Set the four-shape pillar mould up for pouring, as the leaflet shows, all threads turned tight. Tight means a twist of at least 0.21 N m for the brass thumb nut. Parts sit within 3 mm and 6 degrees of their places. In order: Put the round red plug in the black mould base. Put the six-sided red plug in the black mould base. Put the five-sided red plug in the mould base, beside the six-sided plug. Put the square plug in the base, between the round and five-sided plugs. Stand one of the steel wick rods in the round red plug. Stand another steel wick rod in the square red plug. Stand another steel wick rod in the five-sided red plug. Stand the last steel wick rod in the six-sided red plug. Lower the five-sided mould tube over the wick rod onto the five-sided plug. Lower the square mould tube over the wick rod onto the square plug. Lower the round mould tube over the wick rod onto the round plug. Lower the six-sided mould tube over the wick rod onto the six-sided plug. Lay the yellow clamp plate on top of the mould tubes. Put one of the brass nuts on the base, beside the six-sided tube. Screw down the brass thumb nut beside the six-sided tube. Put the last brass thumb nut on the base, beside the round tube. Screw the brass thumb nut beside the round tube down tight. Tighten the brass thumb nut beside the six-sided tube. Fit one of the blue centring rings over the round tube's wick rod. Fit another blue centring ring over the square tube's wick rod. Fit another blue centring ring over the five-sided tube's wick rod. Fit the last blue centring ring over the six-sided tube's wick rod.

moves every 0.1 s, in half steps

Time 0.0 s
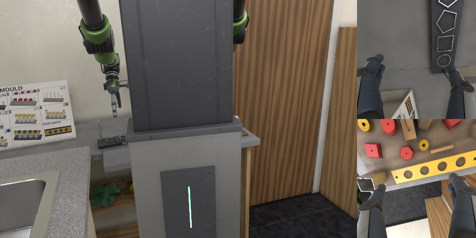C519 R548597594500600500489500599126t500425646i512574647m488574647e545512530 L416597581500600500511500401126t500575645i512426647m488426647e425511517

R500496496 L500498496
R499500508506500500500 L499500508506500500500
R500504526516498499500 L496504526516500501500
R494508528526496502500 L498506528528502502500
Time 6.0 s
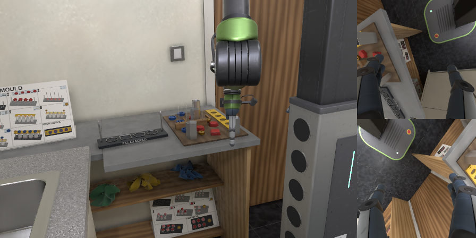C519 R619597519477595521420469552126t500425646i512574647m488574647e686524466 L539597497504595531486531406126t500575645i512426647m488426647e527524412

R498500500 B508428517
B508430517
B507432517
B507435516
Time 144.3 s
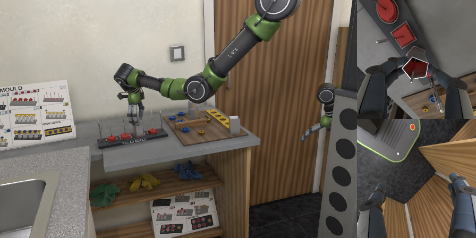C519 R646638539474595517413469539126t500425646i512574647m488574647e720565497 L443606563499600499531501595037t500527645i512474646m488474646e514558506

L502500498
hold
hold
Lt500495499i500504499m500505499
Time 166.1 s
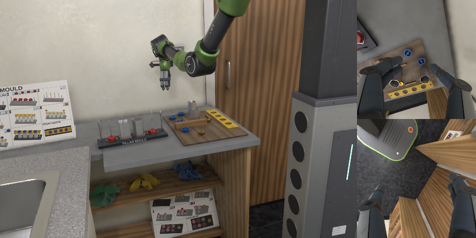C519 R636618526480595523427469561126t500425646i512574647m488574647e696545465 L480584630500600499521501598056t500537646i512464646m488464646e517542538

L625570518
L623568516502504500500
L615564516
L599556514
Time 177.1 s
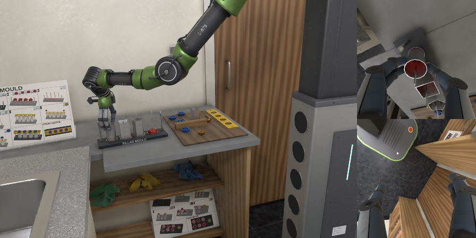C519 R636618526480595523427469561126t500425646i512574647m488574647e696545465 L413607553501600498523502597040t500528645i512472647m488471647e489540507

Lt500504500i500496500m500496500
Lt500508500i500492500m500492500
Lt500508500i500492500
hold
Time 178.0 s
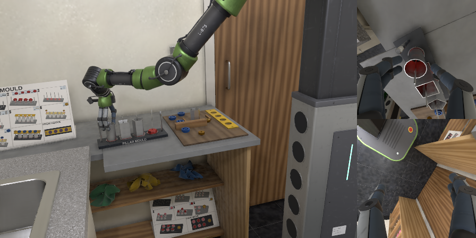C519 R636618526480595523427469561126t500425646i512574647m488574647e696545465 L413606553501600498523502597059t500538645i512463647m488463647e489541507

L504432498
L518424499500502500500
L540422503500508498500
L571430514500514498500
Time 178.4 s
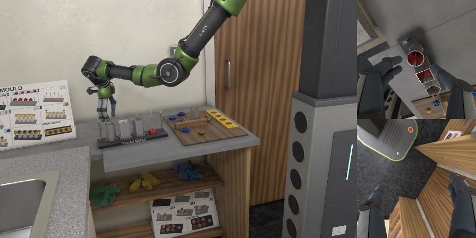C519 R636618526480595523427469561126t500425646i512574647m488574647e696545465 L414596554501600498524502597059t500539645i512463647m488463647e491542507

L596442526500518498500
L615458536502518500500
L625476544502518500500
L628490549502518500500
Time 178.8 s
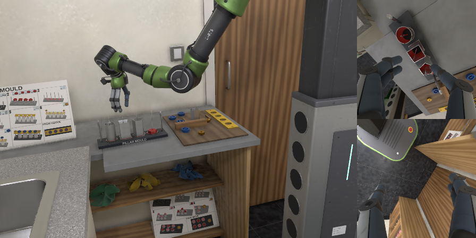C519 R636618526480595523427469561126t500425646i512574647m488574647e696545465 L429587558501600499533501594059t500539645i512463647m488463647e501549507

L628498553502518500500
L628502555502518500500
L626506557502518500500
L626510557502520500500
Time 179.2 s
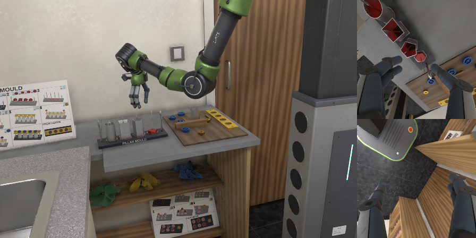C519 R636618526480595523427469561126t500425646i512574647m488574647e696545465 L452587568499600500543501590059t500539645i512463647m488463647e514555507

L624514556500520498500
L624520558500522498500
L622524558500522496500
L619528560502522496500
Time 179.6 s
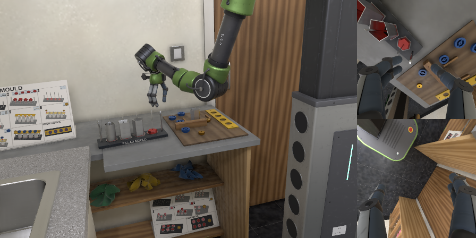C519 R636618526480595523427469561126t500425646i512574647m488574647e696545465 L469589577500600499552501585059t500539645i512463647m488463647e523558507

L619528560502522496500
L619530560502520498500
L620532558502516498500
L618532558502512500500
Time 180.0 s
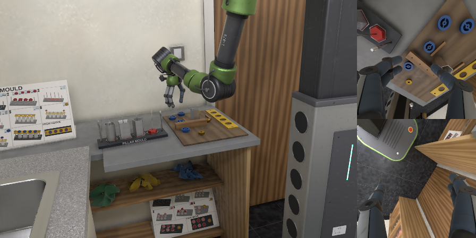C519 R636618526480595523427469561126t500425646i512574647m488574647e696545465 L491595588501600500563500578059t500539645i512463647m488463647e530559508

L614532556500510500500
L602530551500508502500
L585526541
L560518529
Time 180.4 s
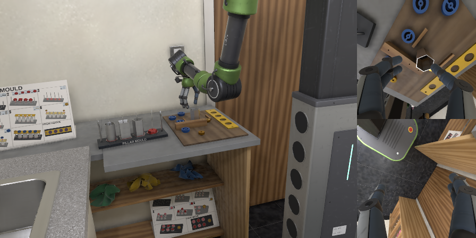C519 R636618526480595523427469561126t500425646i512574647m488574647e696545465 L506600596500600499567500575059t500539645i512463647m488463647e535560509

L533510515502502500500
L514502505
hold
hold
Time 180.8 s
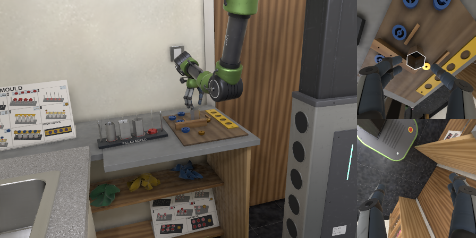C519 R636618526480595523427469561126t500425646i512574647m488574647e696545465 L512601599500600500567500574059t500539645i512463647m488463647e536560509

hold
hold
hold
L498500498
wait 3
L498516498t500497500i500503500m500503500
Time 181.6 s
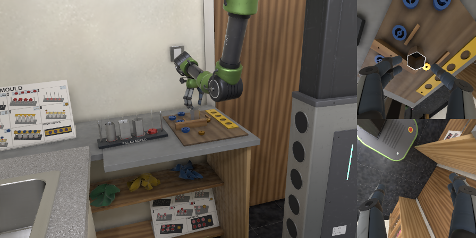C519 R636618526480595523427469561126t500425646i512574647m488574647e696545465 L512602599500600500567500574059t500539645i512463647m488463647e536560509

L496532498i500502500
L496544496i500503500
L496542496t500497500i500503500m500503500
L498530496500500500500t500493499i500506499m500506499
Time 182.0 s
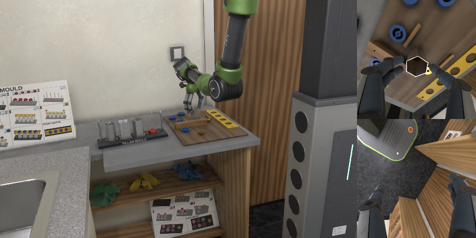C519 R636618526480595523427469561126t500425646i512574647m488574647e696545465 L511608599500600500567500574052t500535645i512466647m488466647e536560508

Lt500499500i500501500m500501500
L500504498i500499500m500499500
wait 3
Lt500495500i500505500m500505500
hold
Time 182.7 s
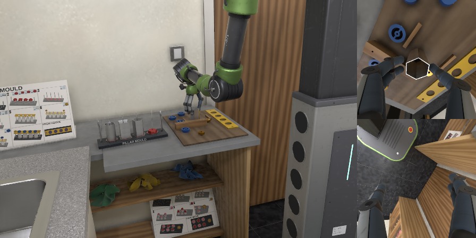C519 R636618526480595523427469561126t500425646i512574647m488574647e696545465 L511609599500600500567500574050t500534645i512467646m488467647e536560508

Lm500505500
Lt500495500i500505500m500505500
Li500505500m500505500
Lt500500501i500500501m500501500
Lt500496499i500502499m500503499
Lt500491497i500506498m500506498
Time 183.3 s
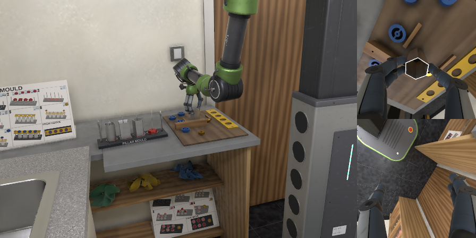C519 R636618526480595523427469561126t500425646i512574647m488574647e696545465 L511609599500600500567500574041t500530646i512472647m488472647e536560508

Lt500488497i500508498m500508498
Li500508498m500508498
Li500509498m500509498
hold
L500494498
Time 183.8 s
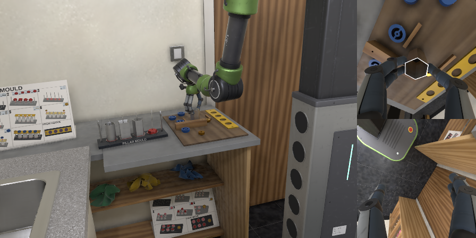C519 R636618526480595523427469561126t500425646i512574647m488574647e696545465 L511609599500600500567500574039t500528645i512472646m488472647e536560508

L500484498
L492464497500494500500
L478440494500484500500
L463420491500472500500
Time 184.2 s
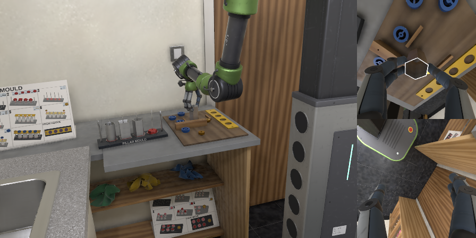C519 R636618526480595523427469561126t500425646i512574647m488574647e696545465 L509604599500600500564500577039t500528645i512472646m488472647e536560508

L451406486500462500500
L439404481500456500500
L430408472500454500500
L423420464500454500500
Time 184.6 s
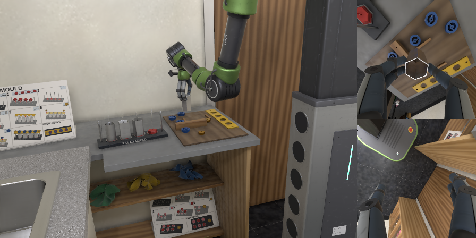C519 R636618526480595523427469561126t500425646i512574647m488574647e696545465 L501590597500600500547500588039t500528645i512472646m488472647e533560509

L414434453500454500500
L408446446502454502500
L406454442502454502500
L407460440500456502500
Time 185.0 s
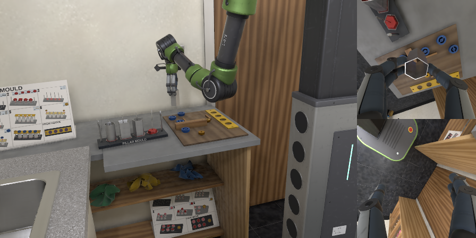C519 R636618526480595523427469561126t500425646i512574647m488574647e696545465 L485580588500600501519499598039t500528645i512472646m488472647e530560508

L407466438498456502500
L411474438498454502500
L419482439498454502500
L427490442500454500500
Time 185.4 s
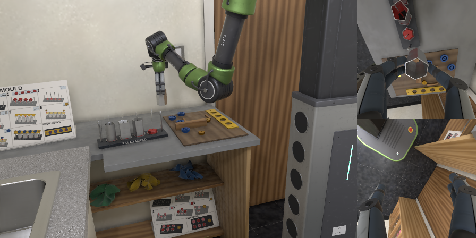C519 R636618526480595523427469561126t500425646i512574647m488574647e696545465 L470576578499600500493500600039t500528645i512472646m488472647e527559506

L433494442500456500500
L438498447500460500500
L447498456500468500500
L463498467500478500500
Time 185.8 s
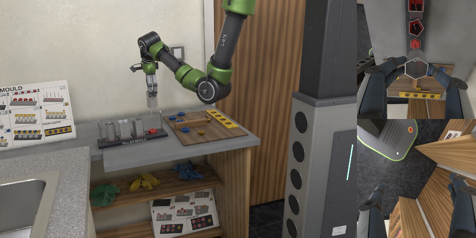C519 R636618526480595523427469561126t500425646i512574647m488574647e696545465 L460576570500600500472500596039t500528645i512472646m488472647e525559504

L481498482500488500500
L493498491
hold
hold
hold
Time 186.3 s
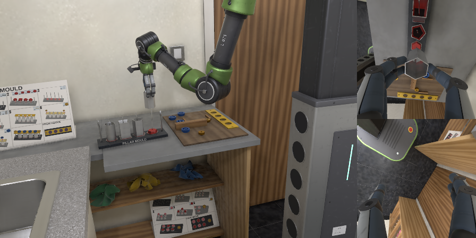C519 R636618526480595523427469561126t500425646i512574647m488574647e696545465 L458576568500600500469500595039t500528645i512472646m488472647e524559504

L500518498498500500500
L500542498
L500568498
L502584498
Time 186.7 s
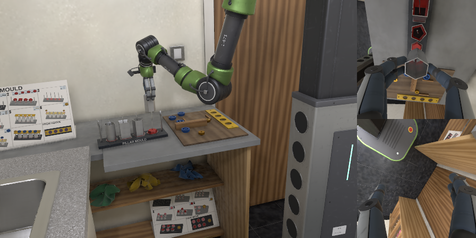C519 R636618526480595523427469561126t500425646i512574647m488574647e696545465 L458581568500600499468501595039t500528645i512472646m488472647e525560503

L502592498
L502594498
L502582498
L502566498
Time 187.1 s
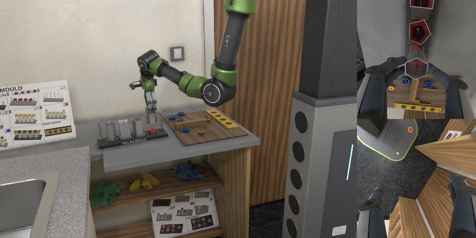C519 R636618526480595523427469561126t500425646i512574647m488574647e696545465 L458596568501600499469501595039t500528645i512472646m488472647e529561500

L500540498
hold
L500506498
hold
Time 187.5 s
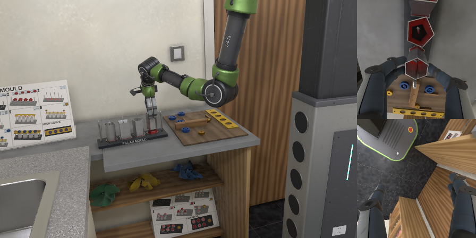C519 R636618526480595523427469561126t500425646i512574647m488574647e696545465 L458601568500600499469501595039t500528645i512472646m488472647e530561499

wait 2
L502500498
L502506500
L502510500
L502512500
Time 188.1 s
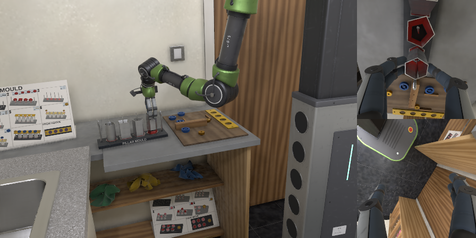C519 R636618526480595523427469561126t500425646i512574647m488574647e696545465 L458602568500600499469501595039t500528645i512472646m488472647e530561499

L500512498
L500512498
L500514498
L500514498
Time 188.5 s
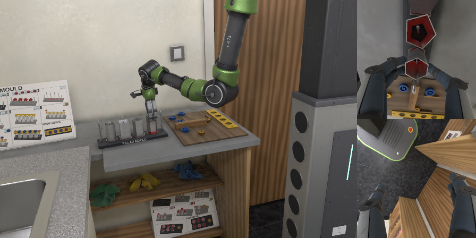C519 R636618526480595523427469561126t500425646i512574647m488574647e696545465 L458604568500600499469501595039t500528645i512472646m488472647e530561499

L502512498
L502508498
hold
L500502500
hold
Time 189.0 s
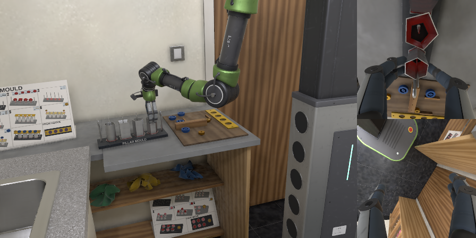C519 R636618526480595523427469561126t500425646i512574647m488574647e696545465 L458606568500600499469501595039t500528645i512472646m488472646e531561498

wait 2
Lt500495499i500505499m500505499
Lt500501500i500501500m500501500
Lt500502500i500498500m500498500
Lt500503500i500497500m500497500
Lt500503500i500496500m500496500
Lt500508500i500492500m500492500
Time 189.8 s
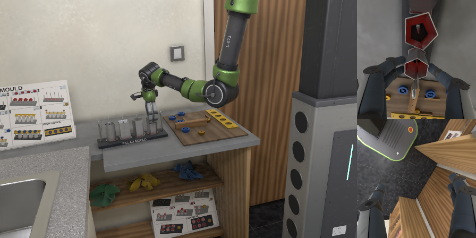C519 R636618526480595523427469561126t500425646i512574647m488574647e696545465 L458607568500600499469501595045t500531645i512469646m488469647e531561499

Lt500515500i500485500m500485500
L502498498t500522500i500478500m500479500
Lt500525500i500475500m500474500
Lt500527500i500473500m500475500
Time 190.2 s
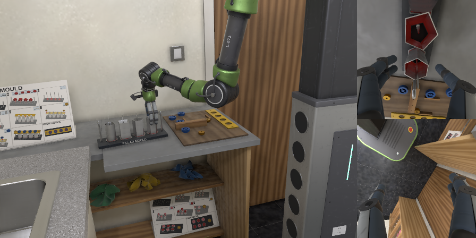C519 R636618526480595523427469561126t500425646i512574647m488574647e696545465 L458607568500600499469501595079t500549646i512452647m488453647e531561499

Lt500522500i500482501
Li500489500m500489500
Li500494499m500492499
hold
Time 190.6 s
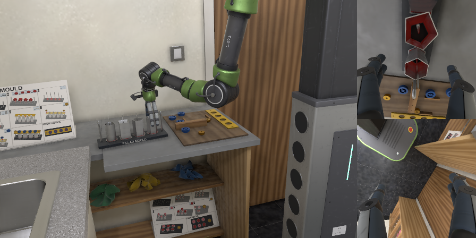C519 R636618526480595523427469561126t500425646i512574647m488574647e696545465 L458607568500600499469501595126t500575646i512428647m488429647e531561498

L500488498
L500470498m500499500
L500450498
L500434498
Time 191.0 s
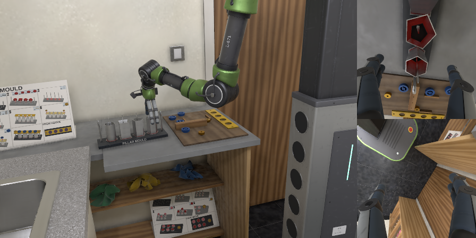C519 R636618526480595523427469561126t500425646i512574647m488574647e696545465 L458603568500600499469501595126t500575646i512426646m488426646e530561499

L510428501498504500500
L528430504498514500500
L553438508496524502500
L575446512494534503500
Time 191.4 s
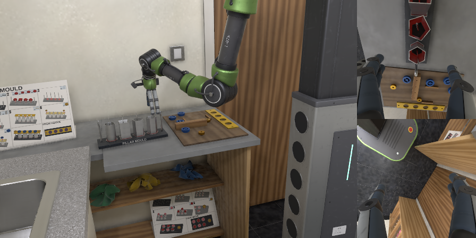C519 R636618526480595523427469561126t500425646i512574647m488574647e696545465 L461592569499600499474501597126t500575646i512426646m488426647e530561500

L585460511494540503500
L584478509494544501500
L578498504494546500500
L576512502494546498500
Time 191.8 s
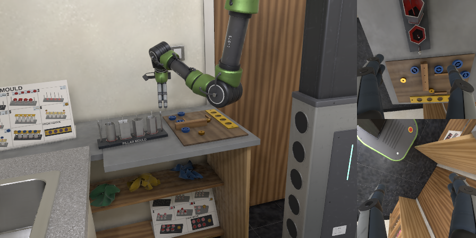C519 R636618526480595523427469561126t500425646i512574647m488574647e696545465 L475587571497600495497505600126t500575646i512426646m488426647e534562499

L578520502494546498500
L580524503496546498500
L580526503496546498500
L578524502496546498500
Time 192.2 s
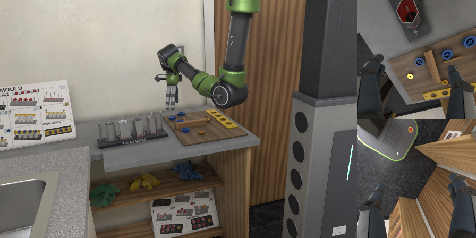C519 R636618526480595523427469561126t500425646i512574647m488574647e696545465 L487591571496600493523508597126t500575646i512426646m488426647e538563496

L580526503496546498500
L584530503496546500500
L586536503498546502500
L588540503498544502500
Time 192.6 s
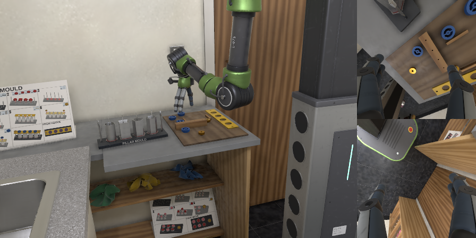C519 R636618526480595523427469561126t500425646i512574647m488574647e696545465 L501596572494600492548510587126t500575646i512426646m488426647e542563493

L586540505498544502500
L586540507498544502500
L588540509498546502500
L591542512498546500500
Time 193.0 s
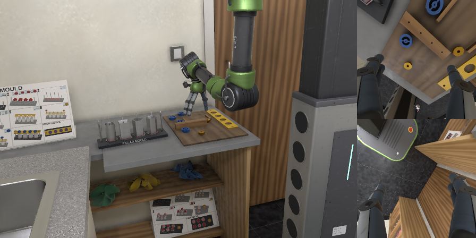C519 R636618526480595523427469561126t500425646i512574647m488574647e696545465 L515603573490599493568512572126t500575646i512426646m488426647e545564489

L593544514496546500500
L593542516496544500500
L585538513498538500500
L571530512498532500500
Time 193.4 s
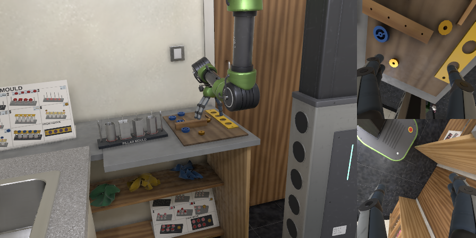C519 R636618526480595523427469561126t500425646i512574647m488574647e696545465 L530610576488599493584514553126t500575646i512426646m488426647e546564488

L550522508500522500500
L528512504
L510504501500506498500
L502500498
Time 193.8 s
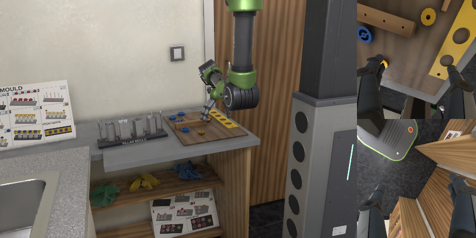C519 R636618526480595523427469561126t500425646i512574647m488574647e696545465 L536613577487599494588515545126t500575646i512426646m488426647e546564489

hold
hold
L498516498
L496534498
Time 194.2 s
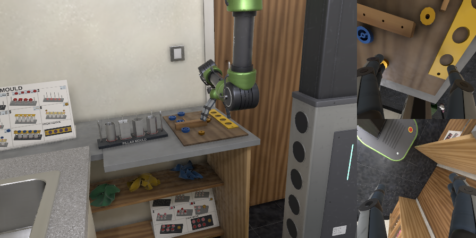C519 R636618526480595523427469561126t500425646i512574647m488574647e696545465 L536613577488599494589514544126t500575646i512426646m488426647e546564489

L496546498
L496544496
L501530488
L508516475
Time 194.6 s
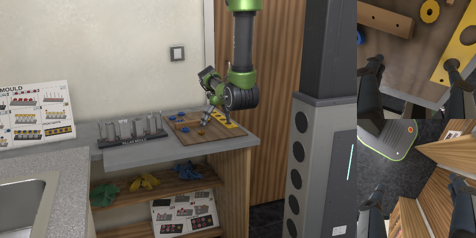C519 R636618526480595523427469561126t500425646i512574647m488574647e696545465 L536619577488599494589514544126t500575646i512426646m488426647e546564488

L515506459
L523500444
L528500432
L530500426
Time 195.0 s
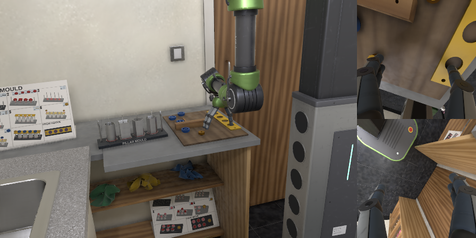C519 R636618526480595523427469561126t500425646i512574647m488574647e696545465 L539621569488599494589514544126t500575646i512426646m488426647e548563480

L530500424
L530500424
L530500426
L530500426
